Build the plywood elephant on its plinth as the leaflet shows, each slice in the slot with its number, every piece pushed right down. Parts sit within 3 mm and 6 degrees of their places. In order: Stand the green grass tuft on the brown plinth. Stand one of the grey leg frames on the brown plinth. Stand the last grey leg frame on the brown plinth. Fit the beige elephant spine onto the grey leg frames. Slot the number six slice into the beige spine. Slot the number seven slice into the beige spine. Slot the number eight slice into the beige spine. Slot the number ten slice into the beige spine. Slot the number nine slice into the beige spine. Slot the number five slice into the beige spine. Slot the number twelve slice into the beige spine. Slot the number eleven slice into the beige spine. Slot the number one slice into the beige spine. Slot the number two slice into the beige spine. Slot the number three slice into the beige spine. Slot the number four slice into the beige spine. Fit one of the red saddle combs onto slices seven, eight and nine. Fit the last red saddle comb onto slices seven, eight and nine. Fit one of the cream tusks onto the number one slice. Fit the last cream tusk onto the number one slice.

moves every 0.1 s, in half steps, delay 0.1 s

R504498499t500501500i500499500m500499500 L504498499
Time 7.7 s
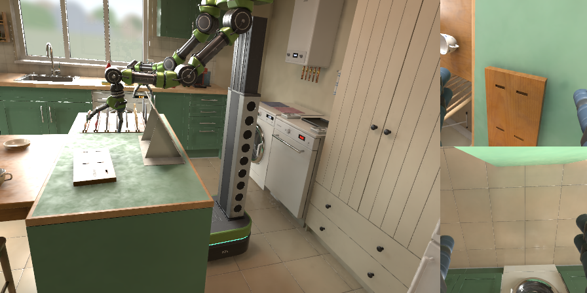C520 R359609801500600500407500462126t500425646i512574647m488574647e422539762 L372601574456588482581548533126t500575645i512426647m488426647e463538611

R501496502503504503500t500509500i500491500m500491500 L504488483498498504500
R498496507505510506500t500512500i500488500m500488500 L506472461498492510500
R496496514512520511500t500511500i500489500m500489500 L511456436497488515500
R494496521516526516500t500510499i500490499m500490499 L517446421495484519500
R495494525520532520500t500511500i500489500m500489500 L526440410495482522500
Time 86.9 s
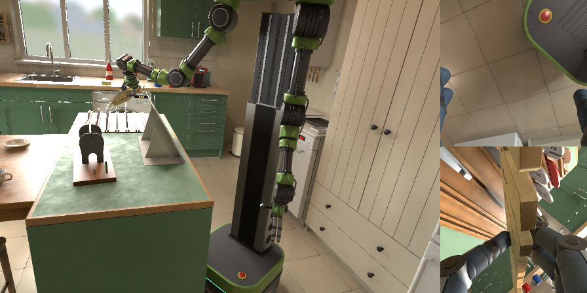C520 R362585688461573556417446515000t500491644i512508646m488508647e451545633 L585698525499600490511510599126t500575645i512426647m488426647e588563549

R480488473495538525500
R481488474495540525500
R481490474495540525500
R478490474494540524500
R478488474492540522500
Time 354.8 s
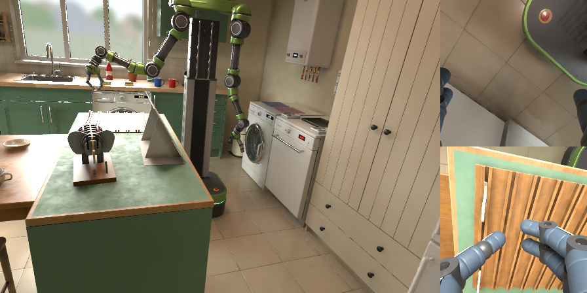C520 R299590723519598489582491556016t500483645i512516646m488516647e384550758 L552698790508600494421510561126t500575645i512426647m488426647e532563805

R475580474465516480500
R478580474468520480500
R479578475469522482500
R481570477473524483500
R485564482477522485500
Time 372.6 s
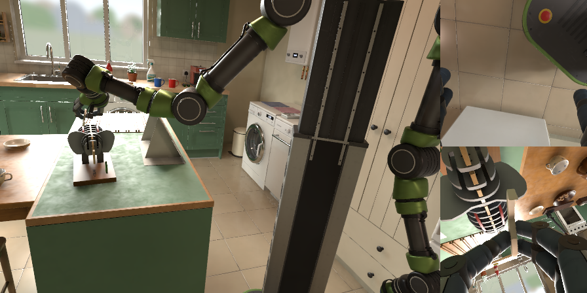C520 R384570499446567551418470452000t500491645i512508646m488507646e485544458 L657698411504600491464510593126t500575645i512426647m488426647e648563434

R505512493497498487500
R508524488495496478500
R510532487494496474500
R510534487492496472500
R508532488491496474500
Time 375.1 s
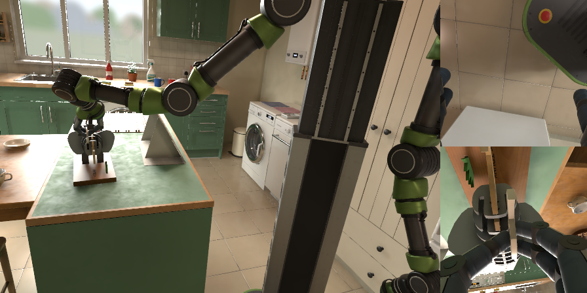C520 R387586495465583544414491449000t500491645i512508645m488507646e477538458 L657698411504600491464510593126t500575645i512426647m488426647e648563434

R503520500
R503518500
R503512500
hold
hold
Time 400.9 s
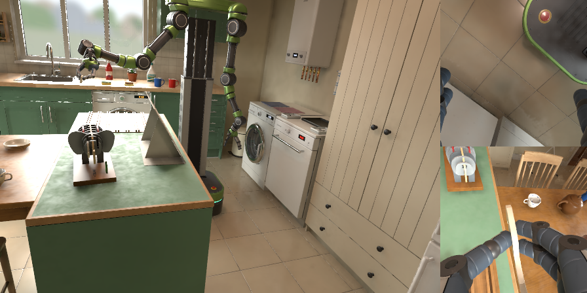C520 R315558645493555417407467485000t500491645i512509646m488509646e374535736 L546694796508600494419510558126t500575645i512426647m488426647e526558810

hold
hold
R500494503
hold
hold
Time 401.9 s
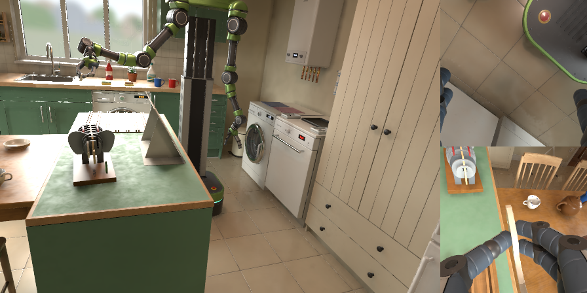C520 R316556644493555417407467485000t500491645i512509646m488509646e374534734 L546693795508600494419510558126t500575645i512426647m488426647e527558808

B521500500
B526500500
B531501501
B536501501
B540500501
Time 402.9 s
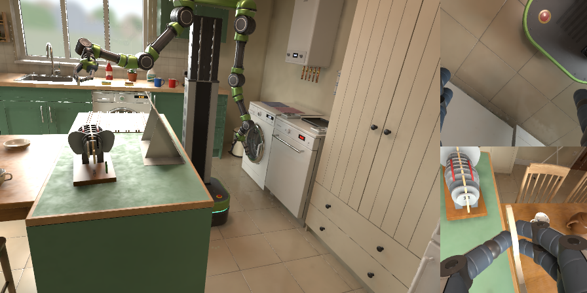C520 R330557606494555417407467485000t500491645i512509646m488509646e388534697 L560693758508600494419510558126t500575645i512426647m488426647e540558772

B561501501
B564501500
B566500501
B567500501
L500500500 B568501501
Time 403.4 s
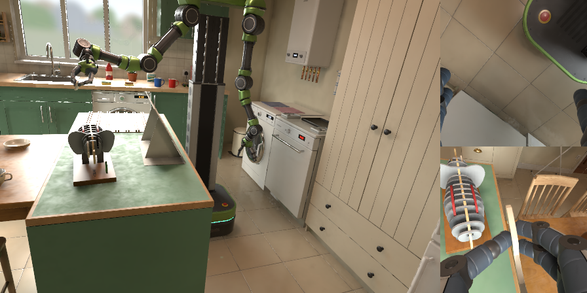C520 R342557575494555417407467485000t500491645i512509646m488509646e400534666 L572693727508600494419510558126t500575645i512426647m488426647e552558741

B569501500
B570501501
B570500501
B570501501
B569501500
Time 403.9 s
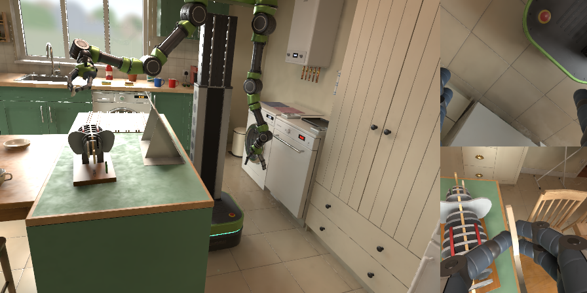C520 R355557541494555417407467484000t500491645i512509646m488509646e413534632 L584693694508600495419510558126t500575645i512426647m488426647e564558708

B568501500
B566500501
B564500501
B561500501
B559501500
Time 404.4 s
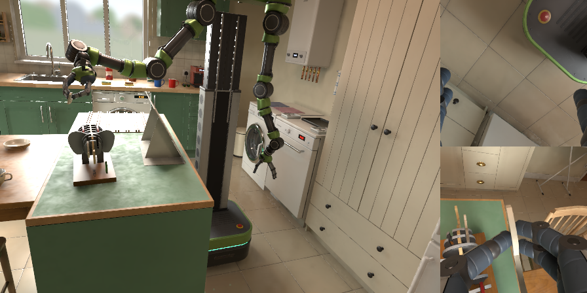C520 R367557509494556417407467484000t500491645i512509646m488509646e425534601 L596693663508600495419510557126t500575645i512426647m488426647e576558677

B556501501
Rt500514494m500486494 B553501501
B549500501
B546500500
B542500500
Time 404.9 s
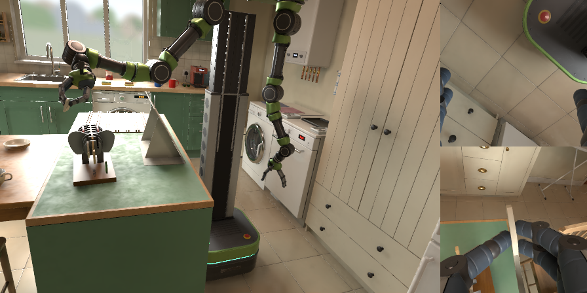C520 R377557484494556417407467484000t500491645i512508646m488509646e434534576 L606693638508600495419510557126t500575645i512426647m488426647e586558652

B537501500
B532501500
B527500500
B522500500
B517500501
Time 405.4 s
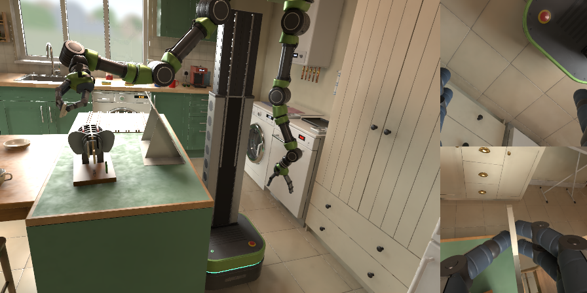C520 R383557469494556417407467484000t500491645i512508646m488509646e440534561 L612693623508600495419509557126t500575645i512426647m488426647e591558637

B512500500
B507500500
hold
hold
hold
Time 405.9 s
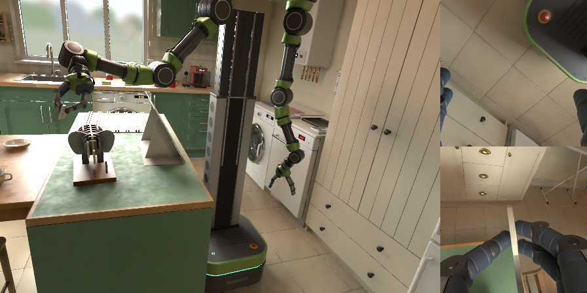C520 R384557466495555417407467484000t500491645i512508646m488509646e442534558 L613693620508600495418510557126t500575645i512426647m488426647e593558634

hold
hold
hold
R497500503499496508500
R490502503499490514500
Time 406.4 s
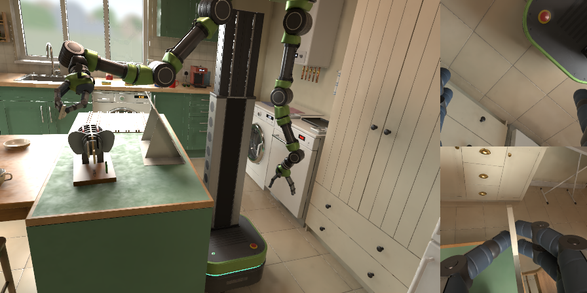C520 R384557466494555417407466484000t500491645i512508646m488509646e441534558 L613693620508600495418510557126t500575645i512426647m488426647e593558634

R481502505498482525500
R475504508497478531500
R472506508497474537500
R471506506498472538500
R471508506500470537500
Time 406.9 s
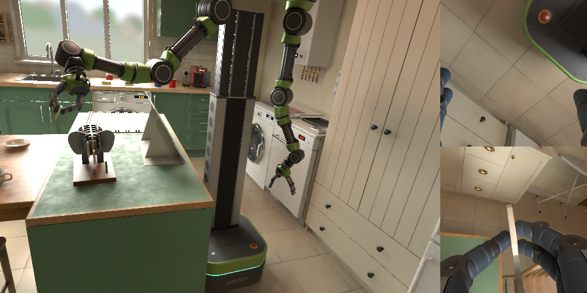C520 R379558467496553415421447471000t500491645i512508646m488509646e439531557 L613693620508600495418510557126t500575645i512426647m488426647e593558634

R471508509500468537500
R471506509501468536500
R472506510501466536500
R473504512503466534500
R475506513504464533500
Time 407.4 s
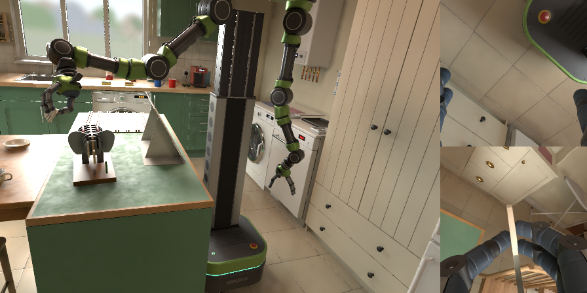C520 R373560468503553415446429454000t500491645i512508646m488509646e434526554 L613693620508600495418510557126t500575645i512426647m488426647e593558634

R476506515504464533500
R477506516504464530500
R483506520504464530500t500515493i500488494
R487504522506464529500t500516492i500487494m500486493
R492504525508464528500t500515493m500487494
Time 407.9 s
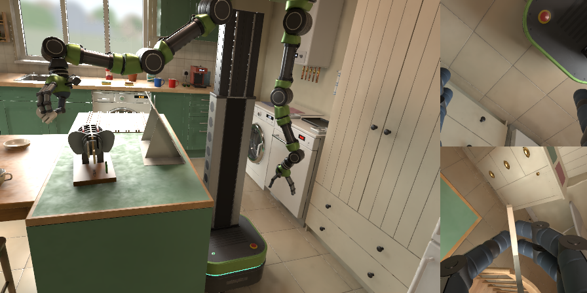C520 R368562472514558420481422440000t500491645i512508646m488508646e430521553 L613693620508600495418510557126t500575645i512426647m488426647e593558634

R495504525509462526500t500516492m500486493
R501506526509462526500t500515493m500487494
R505504525509460526500t500516492m500486493
R511504525511460525500t500515493m500487494
R512504524512460524500
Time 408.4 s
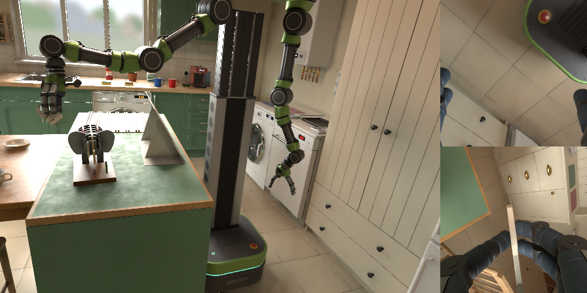C520 R368564476524566428511425435000t500491645i512508646m488508646e430520552 L613693620508600495418510557126t500575645i512426647m488426647e593558634

R515506521512460524500
R515506521514458522500
R518506521514458522500
R518504521515458521500
R520506520517460520500
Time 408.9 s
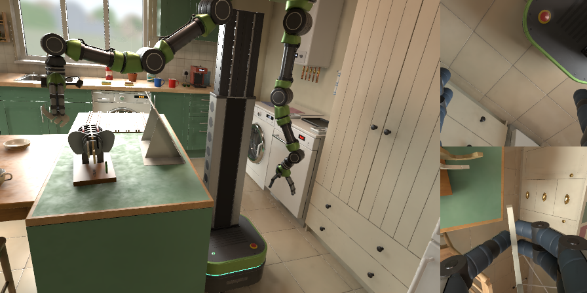C520 R372566481531577444542436436000t500491645i512508646m488508646e432521550 L613693620508600495418510557126t500575645i512426647m488426647e593558634

R518504519518458519500
R520504517517458517500
R520504517517458517500
R521506516520460517500
R521506516521460516500
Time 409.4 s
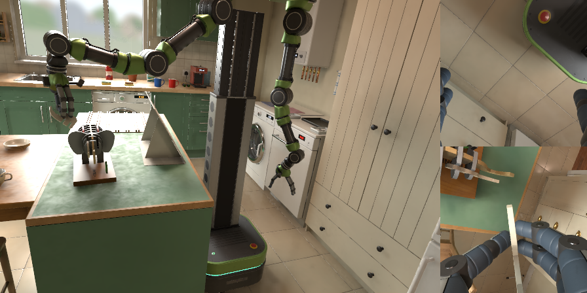C520 R375568485535587465568451446000t500491645i512508646m488508646e436523548 L613693620508600495418510557126t500575645i512426647m488426647e593558634

R521506516521460516500
R521506516523458515500
R521506516523460515500
R523504515524460513500
R523504515524460513500
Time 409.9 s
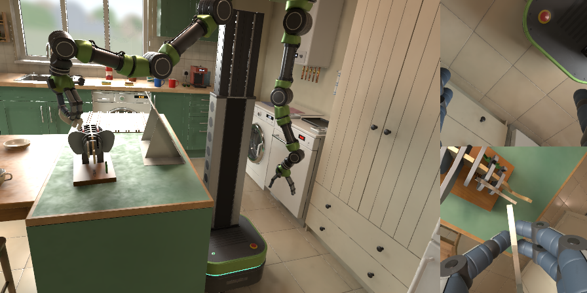C520 R380570488531595493588469464000t500491645i512508646m488508646e440525544 L613693620508600495418510557126t500575645i512426647m488426647e593558634

R523506515526460512500
R523508515526460512500
R523506515526462512500
R524506513527462511500
R524506513529464512500
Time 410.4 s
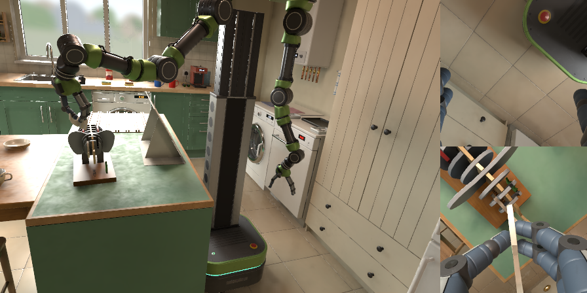C520 R384571491522596517597481484000t500491645i512508646m488508646e447528542 L613693620508600495418510557126t500575645i512426647m488426647e593558634

R524508513530464511500
R524508513530464511500
R524508513532464510500
R526508515532464510500
R526508515533464509500
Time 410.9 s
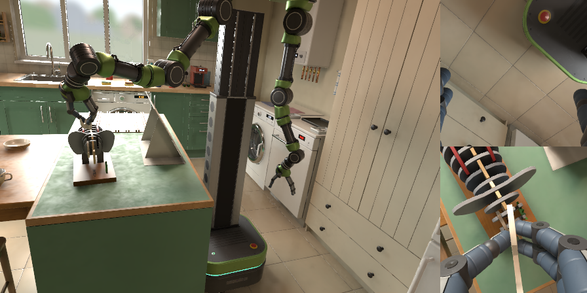C520 R388573494507590542599489507000t500491645i512508646m488508646e454531540 L613693620508600495418510557126t500575645i512426647m488426647e593558634

R526508515533466509500
R524510513533468509500
R522510513532472510500
R520516512528474508500
R517524511526478507500
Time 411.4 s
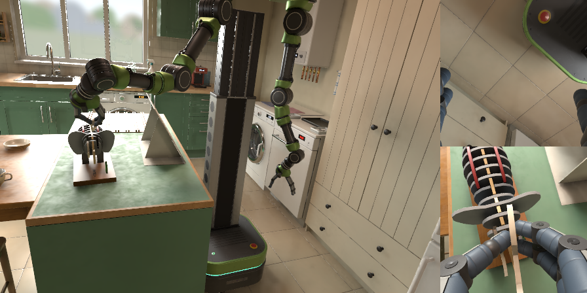C520 R393576497490578562596491527000t500491645i512508646m488508646e461535541 L613693620508600495418510557126t500575645i512426647m488426647e593558634

R515534508519482505500
R512540508514488504500
R507530505507492502500
hold
hold
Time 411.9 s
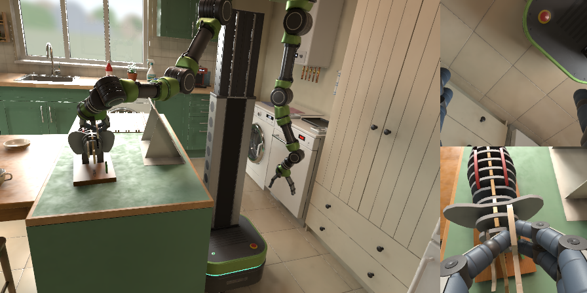C520 R395582498482571568593490535000t500491645i512508646m488508646e464537541 L613693620508600495419510557126t500575645i512426647m488426647e593558634

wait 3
R501498504
hold
hold
R501498504498498501500
R501500504498498504500
R501500504497496505500
R503500503495496507500
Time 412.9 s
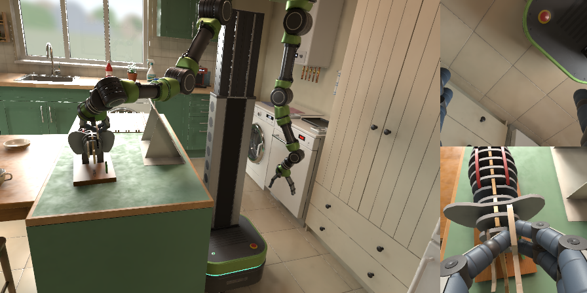C520 R394582498480571568593492536000t500491645i512508646m488508646e465538542 L613693620508600495418510557126t500575645i512426647m488426647e593558634

hold
R503502503495496504500
R501508504
R501516504i500488495
hold
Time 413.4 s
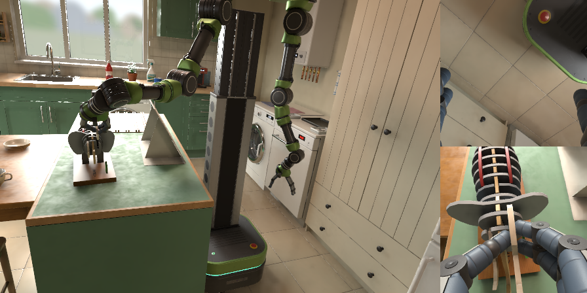C520 R395584498477572565592495538000t500491645i512508646m488508646e466540544 L613693620508600495418510557126t500575645i512426647m488426647e593558634

hold
hold
hold
R503506503
R501514502
R501520502502498499500
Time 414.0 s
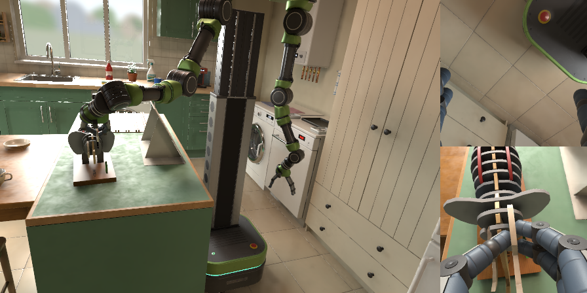C520 R395586498476572565592495539000t500491645i512508646m488508646e466540544 L613693620508600495418510557126t500575645i512426647m488426647e593558634

R500520500
R501520502
R501520502
R503512503499500498500
hold
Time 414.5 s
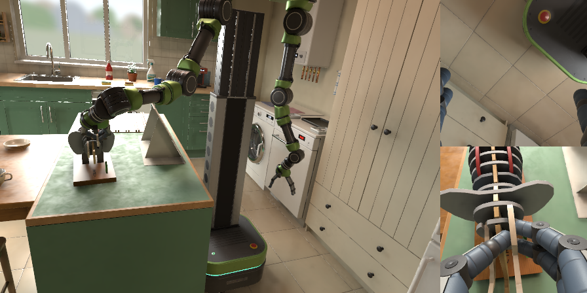C520 R394591498476572565592494539000t500491645i512508646m488508646e466539543 L613693620508600495419510557126t500575645i512426647m488426647e593558634

hold
hold
R500500503
hold
hold
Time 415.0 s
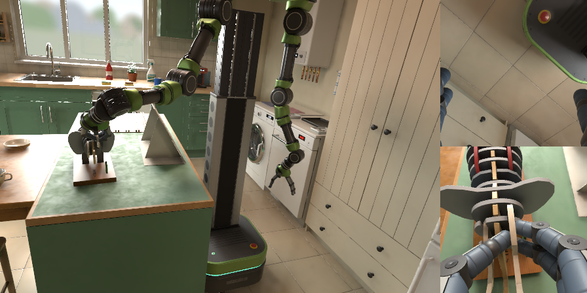C520 R394591498477572565592494539000t500491645i512508646m488508646e465539543 L613693620508600495418510557126t500575645i512426647m488426647e593558634

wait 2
Rt500508496i500494497m500493497
Rt500501500i500499500m500499500
R501500504t500498500i500501500m500501500
Rt500497500i500503500m500503500
R501498504t500496500i500504500m500504500
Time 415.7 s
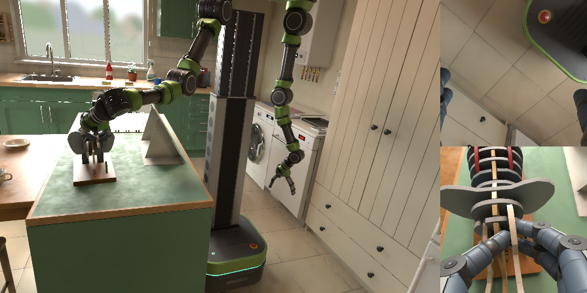C520 R395591498477572565592494539004t500489645i512511646m488511646e466539543 L613693620508600495418510557126t500575645i512426647m488426647e593558634

R500494503t500491500i500508500m500508500
R500490503t500480500i500516500m500516500
R501486502t500477500i500515500m500515500
R501482502t500478500
R501480502t500491500
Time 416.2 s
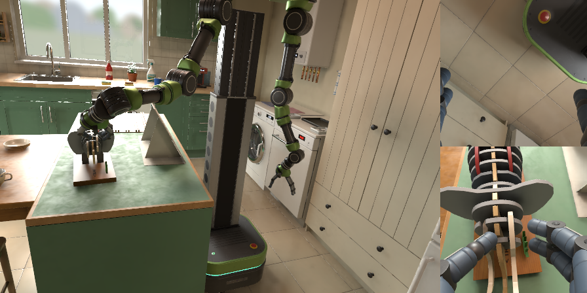C520 R394589498477572565592494539042t500467645i512526646m488526646e466539544 L613693620508600495419510557126t500575645i512426647m488426647e593558634

R500482503496500498500t500502500
R498486504493500498500t500506501i500501500m500501500
R495492504491500495500
R496494501488500495500
R496494501488500495500
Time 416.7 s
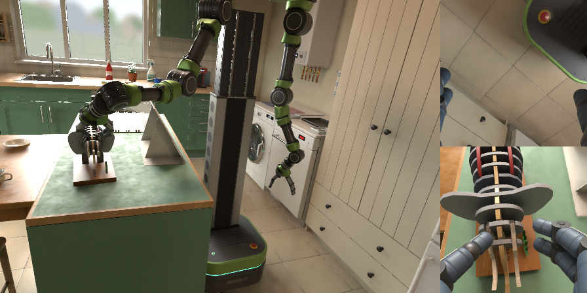C520 R394587498479576562592494539042t500469646i512528646m488528646e465540545 L613693620508600495419510557126t500575645i512426647m488426647e593558634

R496494501488500495500
R494492502488500495500
R494492502489500493500
R495494504488500495500
R497494503488500495500
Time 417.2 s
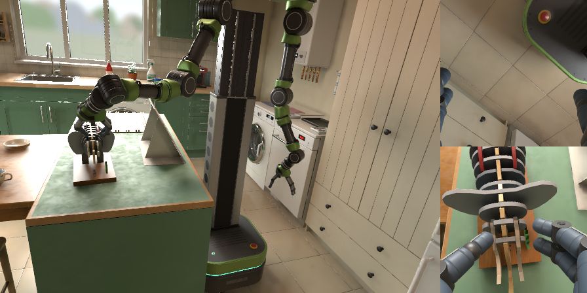C520 R393586497482582555591493540042t500469646i512528646m488528646e465541547 L613693620508600495418510557126t500575645i512426647m488426647e593558634

R497494503488500495500
R497494503489500493500
R496494501489500493500
R494494502488500495500
R496494501488500495500
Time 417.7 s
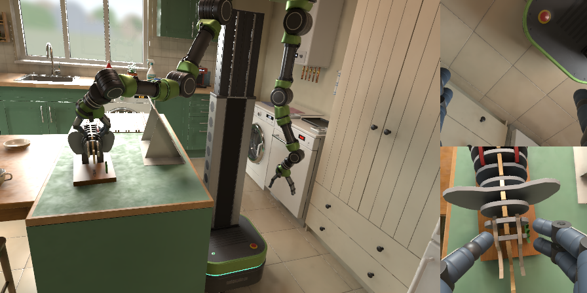C520 R392586497486587548591493541042t500469646i512528646m488528646e464542549 L613693620508600495418510557126t500575645i512426647m488426647e593558634

R495494504488500495500
R497494503489500493500
R495494504488500495500
R496494501489500496500
R496494501488500495500
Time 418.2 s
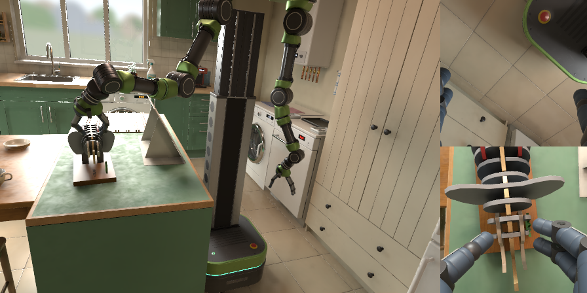C520 R391585497489591540591493541042t500469646i512528646m488528646e463543551 L613693620508600495418510557126t500575645i512426647m488426647e593558634

R494494502488500495500
R495494504489500493500
R495496504489500493500
R497494503488500495500
R496494501488500495500
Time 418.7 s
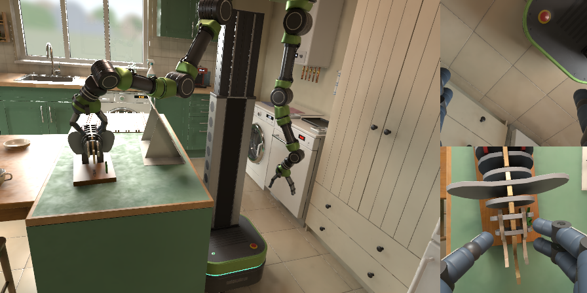C520 R389584496493594532590492542042t500469646i512528646m488528646e462543553 L613693620508600495419510557126t500575645i512426647m488426647e593558634

R495494504488500495500
R494494502488500495500
R495494504488500495500
R496494501488500495500
R495494504489500493500
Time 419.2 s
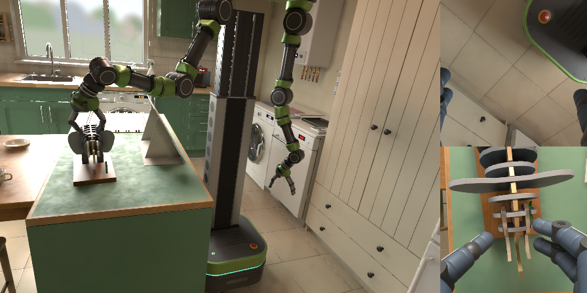C520 R388584496497597524590492543042t500469646i512528646m488528646e461544555 L613693620508600495419510557126t500575645i512426647m488426647e593558634

R494496502488500495500
R497500503489500496500
R497512503492500496500
R498524504495502497500
R500532503
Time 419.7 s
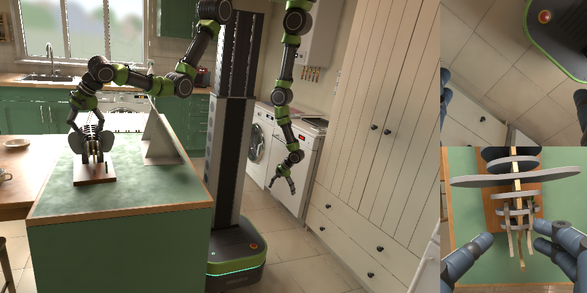C520 R387585496500598518590492543042t500469646i512528646m488528646e460544557 L613693620508600495418510557126t500575645i512426647m488426647e593558634

R501534502497500500500
R503534503
R503532503
R501524504
R501516504
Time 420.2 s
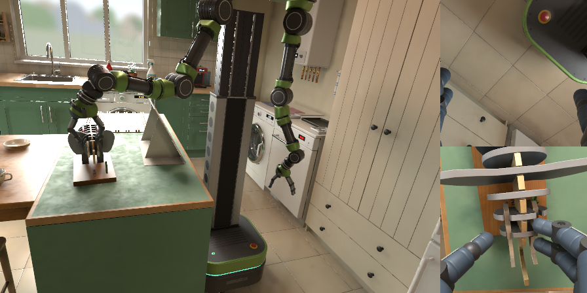C520 R387593496501599517590492543042t500469646i512528646m488529646e461545558 L613693620508600495419510557126t500575645i512426647m488426647e593558634

hold
R501502502
hold
hold
hold
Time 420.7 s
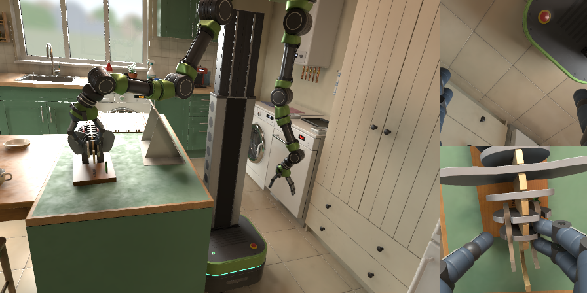C520 R387594496500599517590492543042t500469646i512529646m488529646e461545558 L613693620508600495419510557126t500575645i512426647m488426647e593558634

R503490503t500496500i500504500m500505500
R503480503
R503470503t500497500i500504500m500504500
R501460504
R505448506
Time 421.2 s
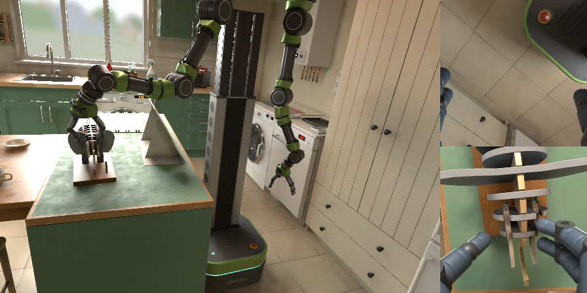C520 R387590496500599516590493543049t500466646i512532646m488533646e461545558 L613693620508600495419510557126t500575645i512426647m488426647e593558634

R510438512498500501500
R530432530495500504500
R548430548494500508500
R566430563491500511500
R573430569489500512500
